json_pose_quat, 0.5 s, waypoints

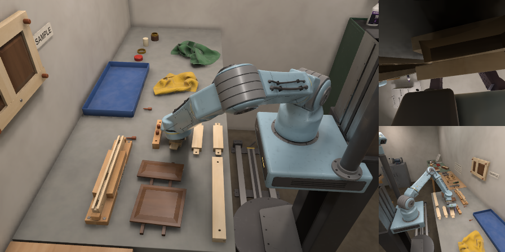R 458 -24 19, -10 -72 -68, 99 -14 0, 54. Base. Camera 408 843 745, 3 -77 -63, -100 -6 2
{"arm": {"position": [0.458, -0.024, 0.019], "rotation": [0.261, 0.693, 0.600, -0.302], "gripper": 0.054}, "base": [0.000, 0.000, 0.000]}

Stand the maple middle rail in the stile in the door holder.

{"arm": {"gripper": 0.010}}
